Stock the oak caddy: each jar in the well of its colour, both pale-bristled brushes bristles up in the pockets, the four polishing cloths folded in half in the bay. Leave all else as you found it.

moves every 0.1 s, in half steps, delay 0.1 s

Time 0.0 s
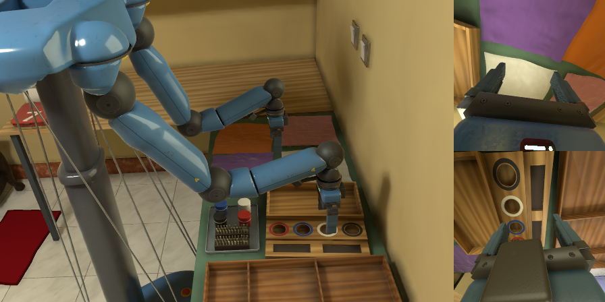C533 R555729497500600500504500400094e476679485 L527729606500600500496500600094e451689590

hold
R496500502500498500500
R488500505500492500496
R477500510500484500500
R467498517500476500494
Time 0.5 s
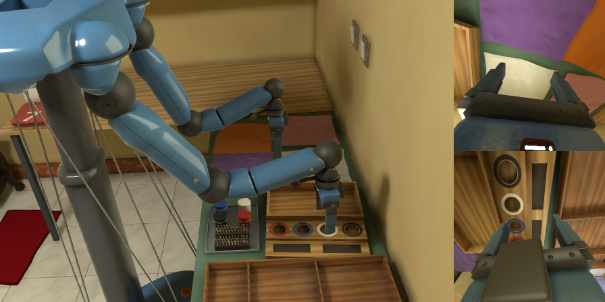C533 R552729498500600500510500401090e474680485 L527729606500600500496500600094e451689590

R460498521500470500500
R456500522500468500497
R452502522500468500500
R452502522500466500497
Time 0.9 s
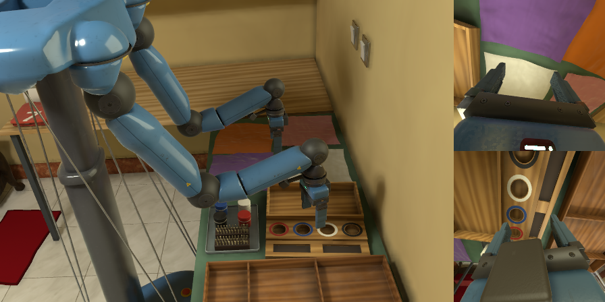C533 R541729504501600500536500407081e466685486 L527729606500600500496500600094e451689590

R454500522500466502500
R454500522500468502497
R454502524500468500500
R452504522500466500497
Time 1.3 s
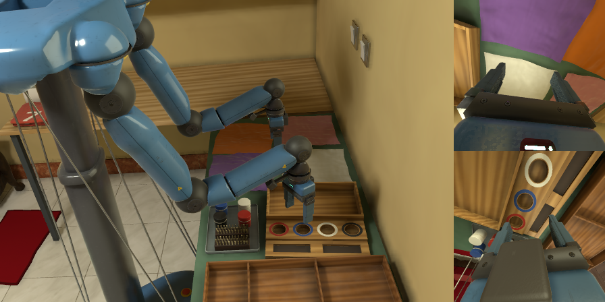C533 R532729508500600500556500417078e457688486 L527729606500600500496500600094e451689590

R450502522500466500500
R450502522500468500500
R452502524500468500500
R452504524500468502494
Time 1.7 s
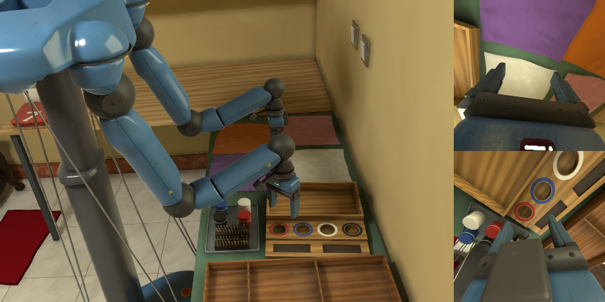C533 R520730514501600500577499436070e449691485 L527729606500600500496500600094e451689590

R452504522500468502500
R450504522500466500500
R450506522500466500500
R450506522500468500494
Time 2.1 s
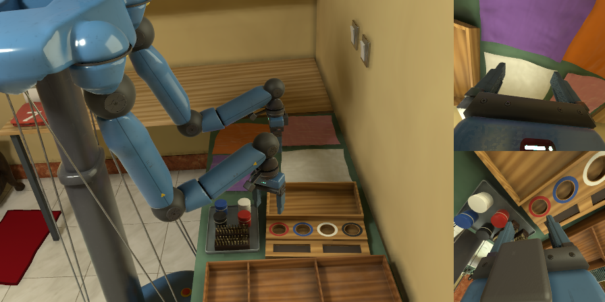C533 R511731518500600500589499455069e441693484 L527729606500600500496500600094e451689590

R450506524502468502500
R450506524502468502500
R450516522500470500500
R452532522500472500497
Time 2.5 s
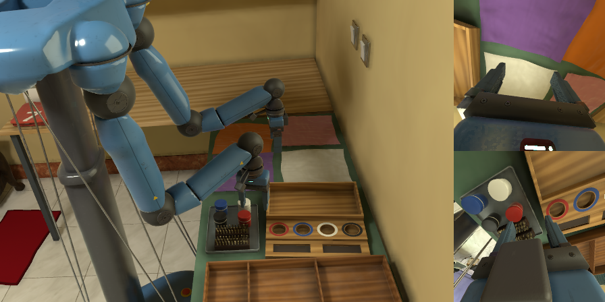C533 R499733523500600500598500478063e434694482 L527729606500600500496500600094e451689590

R461536517500478500500
R473530512500486500500
R485518507
R494506502500498502500
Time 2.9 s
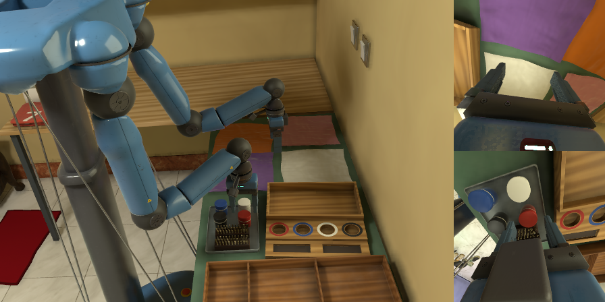C533 R493739526500600500599500490060e430695480 L527729606500600500496500600094e451689590

R500500500
hold
hold
R500504500
R500512500
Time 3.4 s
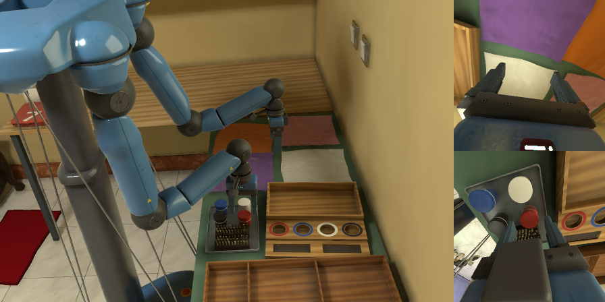C533 R493740526500600500599500490060e430695480 L527729606500600500496500600094e451689590

R500524500
R500536500500500500497
R500536500
R502526500
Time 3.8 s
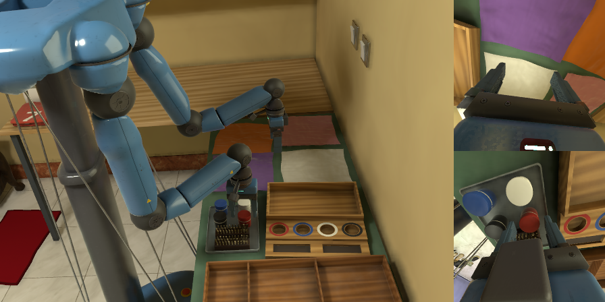C533 R493747526499600500599501490060e429695479 L527729606500600500496500600094e451689590

R500514500
R500504502
hold
R500498500
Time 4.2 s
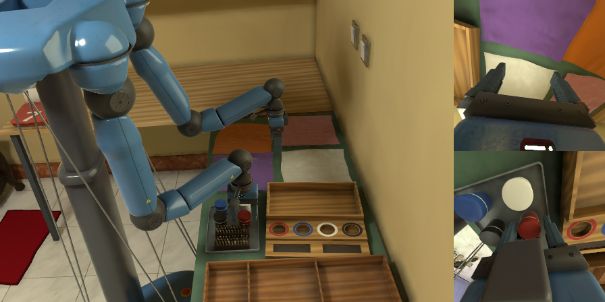C533 R493749527500600500599500490057e429695479 L527729606500600500496500600094e451689590

hold
hold
R500500500500500500495
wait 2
R500498500500500500495
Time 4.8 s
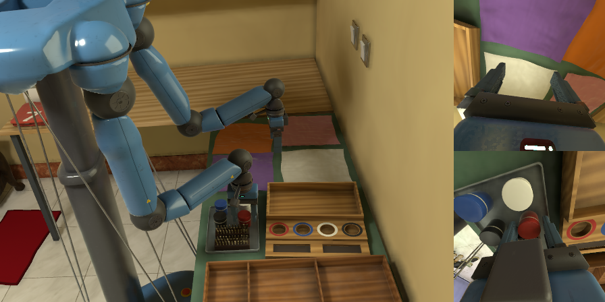C533 R493749526500600500599500490052e429695479 L527729606500600500496500600094e451689590

hold
R500500500500500500495
hold
R500500500500500498495
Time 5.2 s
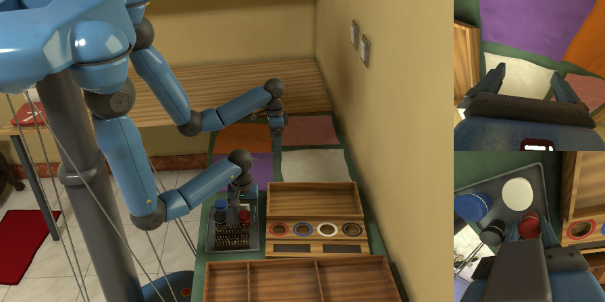C533 R493749526500600500599500490042e429695479 L527729606500600500496500600094e451689590

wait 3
R500500500500500500495
hold
hold
R500488500
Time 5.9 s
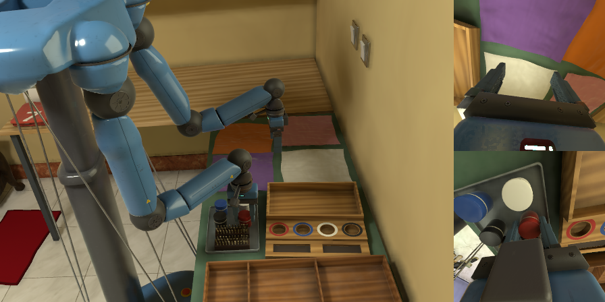C533 R493749526500600500599500490042e429695479 L527729606500600500496500600094e451689590

R500474500
R502456498
R510446495
R531448485
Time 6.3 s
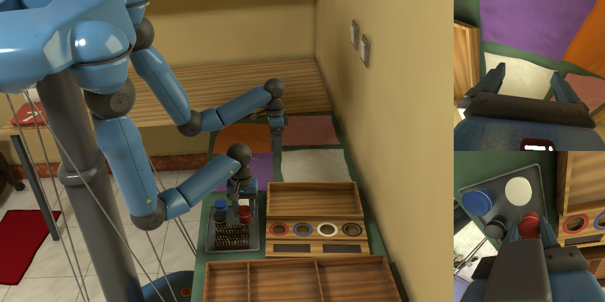C533 R494740526501600500599499490042e430695480 L527729606500600500496500600094e451689590

R552458476500500502500
R563476467
R563494461
R563500459
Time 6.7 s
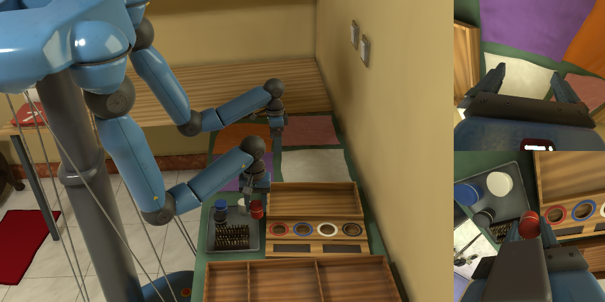C533 R507735519499600500599501490042e438694483 L527729606500600500496500600094e451689590

R561502463
R556516475
R547532488
R528534496
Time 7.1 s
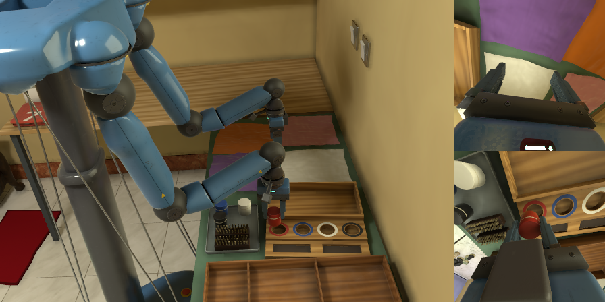C533 R519738513499600500599501490042e446692484 L527729606500600500496500600094e451689590

R508526499
R498514500
hold
hold
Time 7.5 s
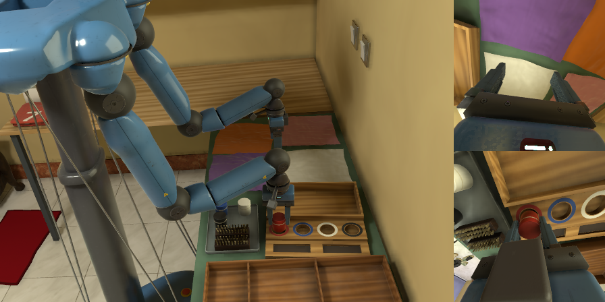C533 R520742513500600500599500490042e446692484 L527729606500600500496500600094e451689590

hold
R500500500
R500502500
R498504500
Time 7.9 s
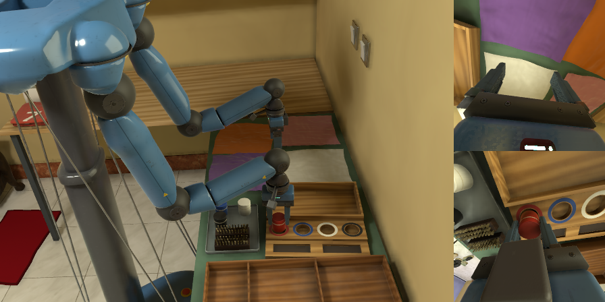C533 R520742513500600500599500490042e446692484 L527729606500600500496500600094e451689590

R498504500
R500506500
R500510500
R500512500
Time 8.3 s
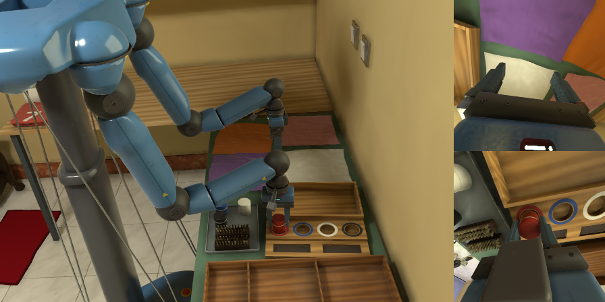C533 R520744513500600500599500490042e446692484 L527729606500600500496500600094e451689590

R500512500
R500512500
R498510500
R498506500
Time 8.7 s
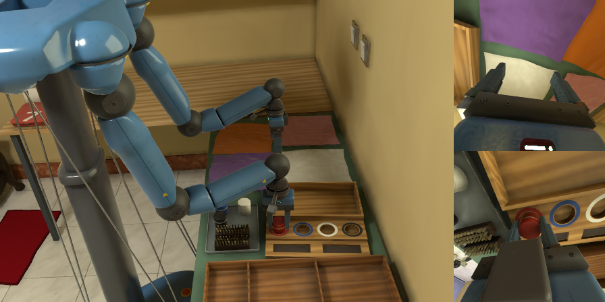C533 R520747513500600500599500490042e446692484 L527729606500600500496500600094e451689590

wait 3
R500498500500500500516
hold
hold
R500500500
hold
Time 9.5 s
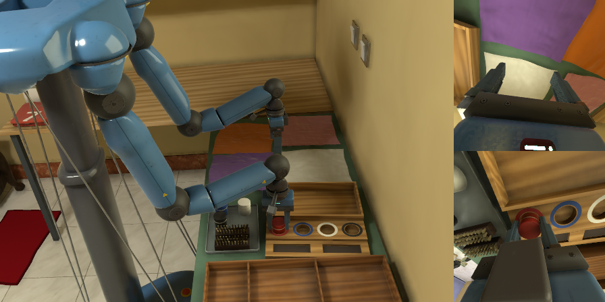C533 R520747513500600500599500490046e446692484 L527729606500600500496500600094e451689590

hold
hold
hold
R500486500
R498472500
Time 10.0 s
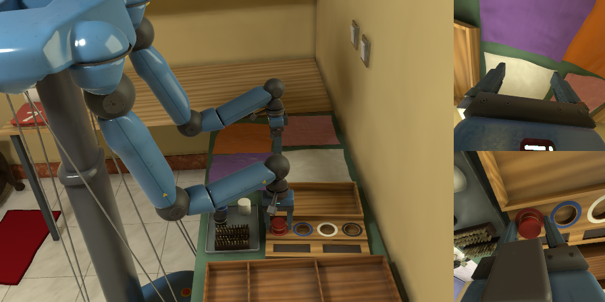C533 R520747513500600500599500490058e446692484 L527729606500600500496500600094e451689590

R493456507
R485448515
R471458535
R454474550
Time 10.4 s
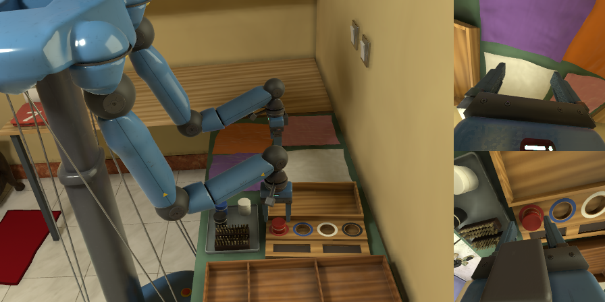C533 R518737516500600500599500490058e445692485 L527729606500600500496500600094e451689590

R445488559
R443498561
R445500561
R445502561
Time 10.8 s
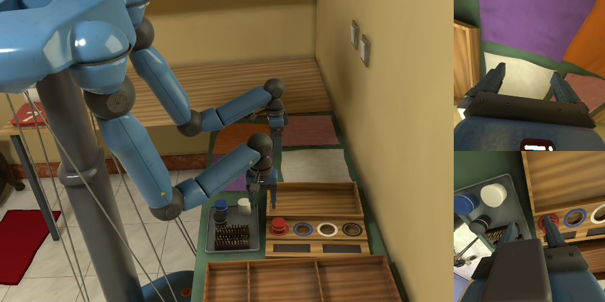C533 R506735529500600500599500490058e440693486 L527729606500600500496500600094e451689590

R445512559
R448524554
R467540537
R485552517
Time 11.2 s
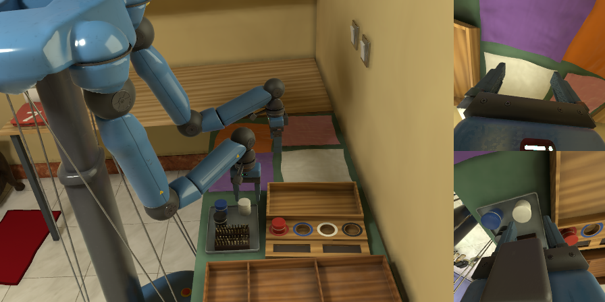C533 R495739541500600500599500490058e437693487 L527729606500600500496500600094e451689590

R496548504
R500534500
R500518498
hold
